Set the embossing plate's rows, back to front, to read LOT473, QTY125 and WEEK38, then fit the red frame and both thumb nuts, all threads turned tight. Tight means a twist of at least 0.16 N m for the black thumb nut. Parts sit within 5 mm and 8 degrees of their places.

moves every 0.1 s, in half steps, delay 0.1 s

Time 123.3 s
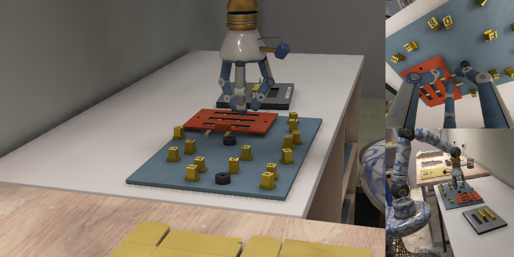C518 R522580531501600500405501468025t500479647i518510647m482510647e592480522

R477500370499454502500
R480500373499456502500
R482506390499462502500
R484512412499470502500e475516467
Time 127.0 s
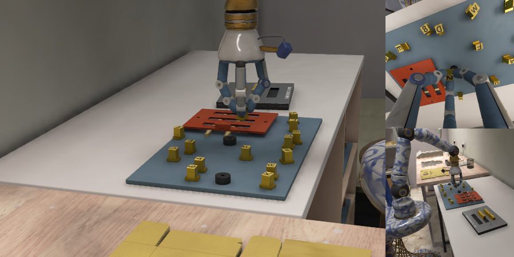C518 R521579530500600499406500465012t500485646i513507646m489506645e593480522

R525500634500548500500
R524498635500546500500
R524500638503546500500t500506497i493494495m505497497
R524498635503546500500t500507497i492493495m506497497
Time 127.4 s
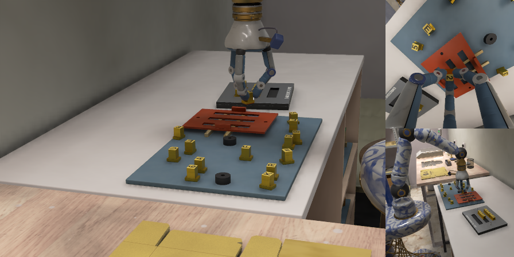C518 R527579558500600499400500498012t500485646i513507646m489506645e593480528

R524500635501546498500t500506497m505497497e465518533
R524500635501546498500t500505498i494494497m504498498
R524500635503546500500t500506497i493494496m505497497
R525500634502546501500t500507496i492493495m507497496
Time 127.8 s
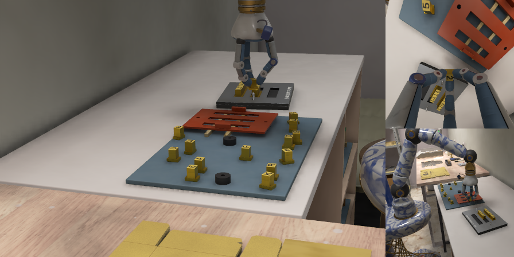C518 R532579587501600499405501531012t500485646i513507646m489506645e586484536

R522500631502546501500t500508496i491493494m507496496
R521504617502540501500
R517508596503532500500t500507497
R512516564503522500500
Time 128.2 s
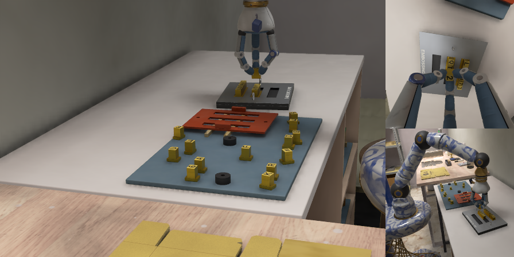C518 R537579613500600499419501559012t500485646i513507646m489506645e579491549

R507522536502514501500
R501518514
R499510504
hold
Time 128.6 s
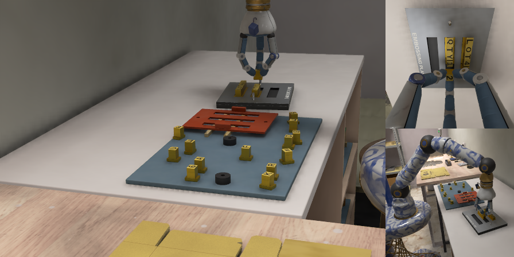C518 R539583623500600500427500568012t500485646i513507645m489506645e576496555

Rt500505498i494495497m503499499
hold
hold
Rm503498498
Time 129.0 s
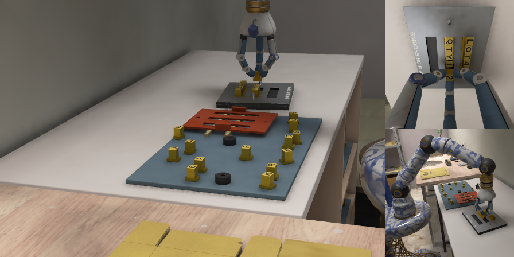C518 R538583623500600500427500568012t500485646i513507646m489506646e576496555

hold
hold
R502508504497500500500
R505518507494502501500
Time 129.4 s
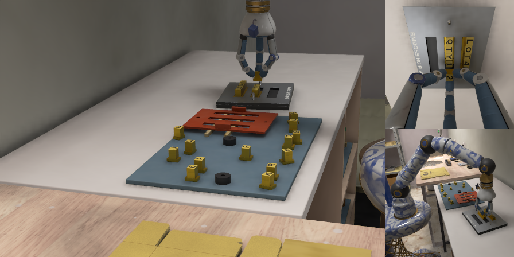C518 R538583623500600500427500568013t500485646i513507646m489506645e576496555

R503522505
R500522500497500500500
R500520497
R500518497
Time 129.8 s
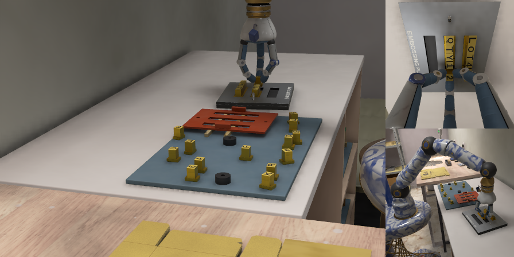C518 R539587623500600497427502568013t500485646i513507646m489506645e575498557

R500514497
R500512497
hold
hold
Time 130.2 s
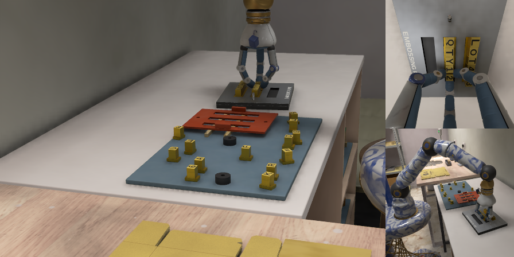C518 R539591623500600497427502568013t500485646i513507646m489506645e574499558

Rt500506497i493493496
hold
Rt500504498i495495497m502499499
Rt500501500i498498500m501500500
Rt500499500i501500500m499500500
Rt500499500i501501500m499501500
Rt500498500i502501500m498501500
Rt500497500i502501500m498501500
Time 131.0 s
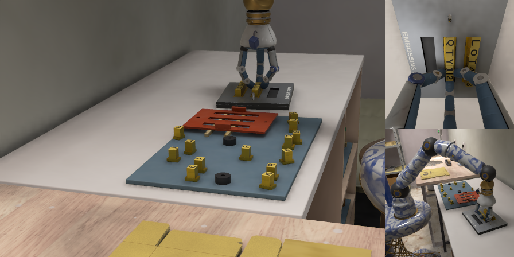C518 R539591623500600497427502568015t500484646i514508646m488507646e574499558

Rt500497500i503501500m497501500
R500500500m497502500
Rt500498500i502501500m497502500
Rm497502501
